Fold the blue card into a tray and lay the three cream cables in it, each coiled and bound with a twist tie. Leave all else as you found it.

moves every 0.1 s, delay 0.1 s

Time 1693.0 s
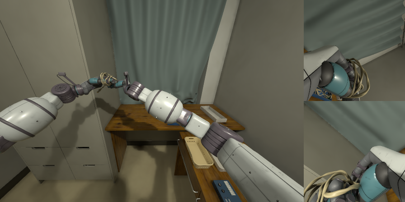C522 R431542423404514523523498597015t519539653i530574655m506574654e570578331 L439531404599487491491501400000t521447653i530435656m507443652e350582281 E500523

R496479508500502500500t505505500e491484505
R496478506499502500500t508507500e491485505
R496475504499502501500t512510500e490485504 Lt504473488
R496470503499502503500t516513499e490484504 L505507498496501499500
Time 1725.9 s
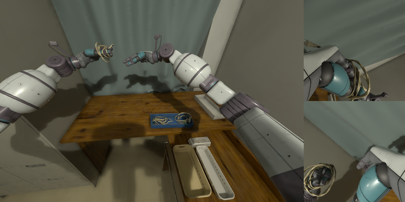C535 R464543413413530462464514592077t521494653i522627653m508554593e591567329 L441527405599486491491500400000t522447653i531435656m506443653e351577283 E500536

R553519508505502486500t500505500i500493501e531486490 L518503507500499499500
R552519508505502486500t500505500i500492501e530485489 L516503507500499499500
R550517507505501486500t500505500i500494500e527486490 L514502506500499498500
R549518507505501485500t500505500i500495500e525488490 L513503506
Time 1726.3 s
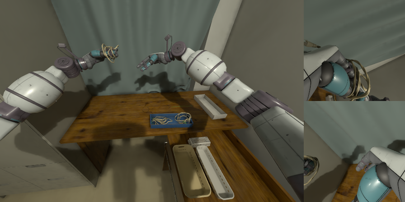C535 R485552417419548467470514594066t521500653i522618655m508554593e602563325 L447529409599485493493500400000t522447653i531435656m506443653e353579286 E500536

R549519508505501485500t500506500i500495500e523489490 L514504507500499499500
R549518508505502485500i500494500e522488489 L516501507500498499500
R550518507505502486500t500505500i500495500e521489488 L517502507
R550519507505502486500t500505500i500495500e520490488 L516503506500499499500
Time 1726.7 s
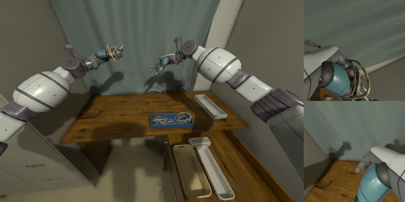C535 R504559419429564472474513596058t521505653i522613655m508554593e613558320 L453529411598483494494500400000t522447653i531435656m506443653e357580289 E500536

R550518507505502485500t500505500i500495500 L514503507500499499500
R548519507504502485500t500504499i499495500 L515505507500499499500
R548519508504501485500t500504497i499495498 L514504507500499498500
R549519508505501486500t500505494i500495495 L515504507
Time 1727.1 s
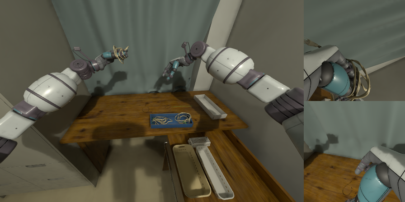C535 R528569423444580479480512597048t521511653i521606655m508554593e621555315 L460531414598481495495500400000t522447653i531435656m506443653e360582293 E500536

R549519508505502486500t501505493i501494492e516493489 L515503507500499499500
R549520507505502486500i501496492e516492489 L515502506500498499500
R548519507505502485500t501502495i501496492e514494489 L515502506
R548519507505502485500t501505491i501496492e513497489 L515503506500499499500
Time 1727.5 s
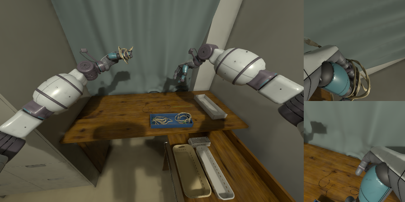C535 R547577426459590485484509598039t522517646i522598647m508554593e627552310 L465532417598480497497500400000t522447653i531435656m506443653e364583296 E500536

R548520507505502486500t501505490i502496492e513497489 L515503507500499498500
R547521507504502487500t501505491i501496493 L514504507
R544522507504502487500t501504495i501496496 L514502506500499499500
R541523507504501488500t501504497i501496498 L512501506
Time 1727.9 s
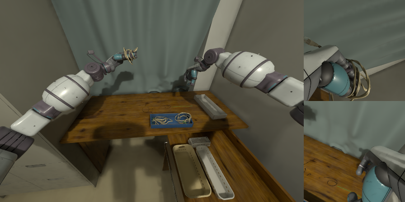C535 R571586430480598493488505599030t524523635i524592636m508554593e633552306 L472534420597477498498500400000t522447653i531435656m506443653e368585299 E500536

R537525506504501489500t500503499i500496500 L511502505500499499500
R533527505503501491500i501495500 L509502504
R530528505503501493500t500502500i501495500e507505493 L508502503
R526529504502501494500t500504500i501495500 L506501503500499500500
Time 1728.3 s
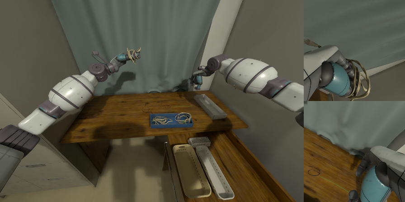C535 R585596432493600497490502600024t524527633i525588635m508554593e636554303 L476534422597476499499500400000t522447653i531435656m506443653e371586302 E500536

R522530504502501495500t500504500i500495500 L505501502
R517532503t500504500i500495500 L503500501
R515534503501500498500t500503500i500495500
R513536503t500503500i501495500
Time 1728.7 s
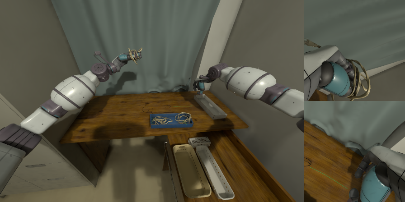C535 R595608434499600500491500600017t524531633i526582635m508554593e637558301 L478534423597476500500500400000t522447653i531435656m506443653e372586303 E500536

R511536503t500503500i501495500e499511499
R510535503t500504500i501495500
R510535503t500504500i500495500 L500500500
R510536502t500504500i500495500
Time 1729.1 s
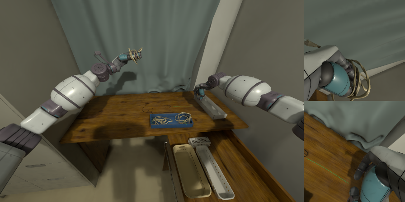C535 R601625435500600500491500600009t524535633i527575635m508554593e637563300 L478534423597476500500500400000t522447653i531435656m506443653e372585303 E500536

R510536502t500504500i500495500
R510535503t500504500i501495500
R510535503t500504500i501495500e494512502
R507524502t500504500i501495500
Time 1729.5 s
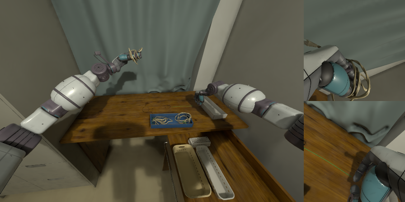C535 R605640436500600500491500600002t524540633i527569635m508554593e635570300 L478534423597476500500500400000t522447653i531435656m506443653e372585303 E500536

Rt500505500
R500501500t500505500i500498500
Rt500505500
R500500499t500505500
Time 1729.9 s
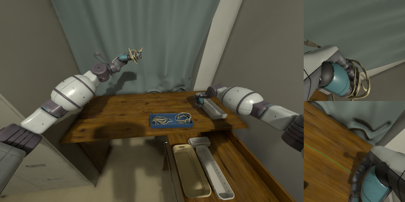C535 R606645437500600500491500600000t524545634i528565636m508554593e634572301 L478534423597476500500500400000t522447653i531435656m506443653e372586303 E500536

Rt500505500
Rt500501499
Rt500503498i500496498m500500497 L501499500
Rt500502498i500497498m500499496 L501499500
hold
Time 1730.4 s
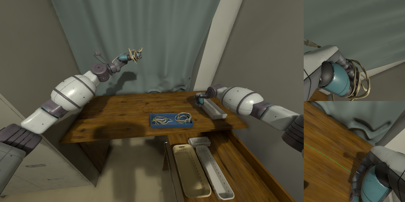C535 R606645436500600500491500600000t524548633i528565636m508554592e634572301 L478534423597476500500500400000t522447653i531435656m506443653e372586303 E500536

Ri500498499m500500496
hold
Rm500501497
hold
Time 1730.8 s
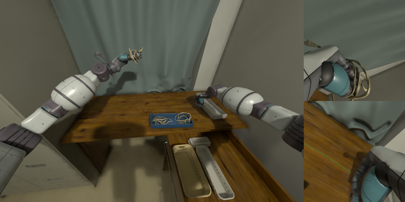C535 R606645437500600500491500600000t524548633i528565635m508554587e634572301 L479534423597476500500500400000t522447653i531435656m506443653e372585303 E500536

Rt500501499i500499499
Rm500500499
hold
hold
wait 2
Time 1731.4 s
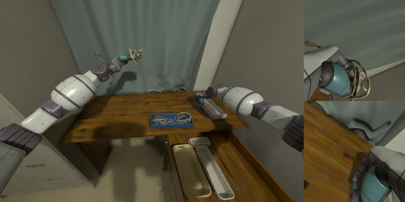C535 R606645437500600500491500600000t524548633i528565635m508555585e634572301 L479534423597476500500500400000t522447653i531435656m506443653e372585303 E500536

hold
hold
hold
hold
hold
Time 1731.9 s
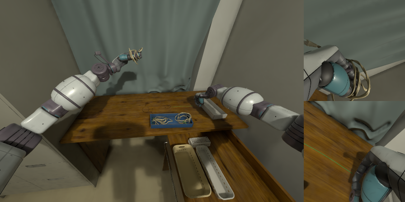C535 R606645437500600500491500600000t524548633i528565635m508555585e634572301 L479534423597476500500500400000t522447653i531435656m506443653e372585303 E500536

hold
hold
hold
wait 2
R491507509500501500500
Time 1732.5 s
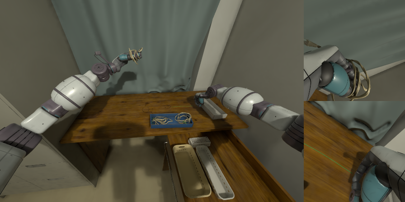C535 R606645437500600500491500600000t524548633i528565635m508555585e634572301 L479534423597476500500500400000t522447653i531435656m506443653e372585303 E500536

R483514519500502500500
R477519525500502500500
R478518526
R479517523500502500500
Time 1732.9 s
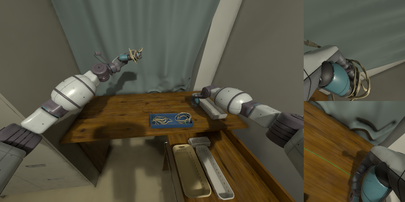C535 R599650444500600500493500600000t524548633i528565635m508555585e626575307 L479534423597476500500500400000t522447653i531435656m506443653e372585303 E500536

R482516520
R486515516501502499500
R489515513
R494515508
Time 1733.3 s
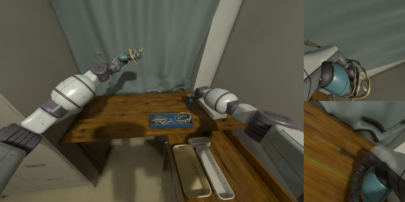C535 R592657452500600500496500600000t524548633i528565635m508555585e613578315 L479534423597476500500500400000t522447653i531435656m506443653e372585303 E500536

R497515504
R499515501
R500513500
R501507500i501497499
